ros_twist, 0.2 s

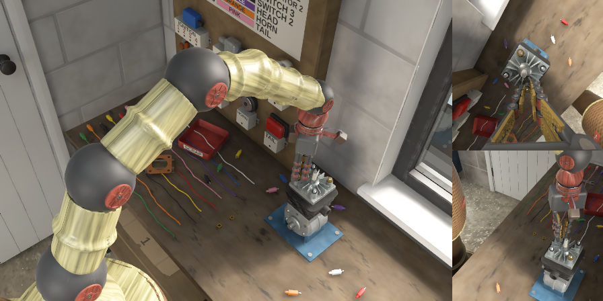R 600 -330 257, 1 1 -100, -99 -11 -1, 12. Base. Camera -320 -410 1306, 65 21 -73, 32 -95 2

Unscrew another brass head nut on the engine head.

twist: {linear: {x: 0.009, y: 0.004, z: 0.000}, angular: {x: -0.02, y: 0.00, z: 2.05}}
gripper: {position: 0.000}
cmd_vel: {linear: {x: 0.000, y: 0.000}, angular: {z: 0.00}}
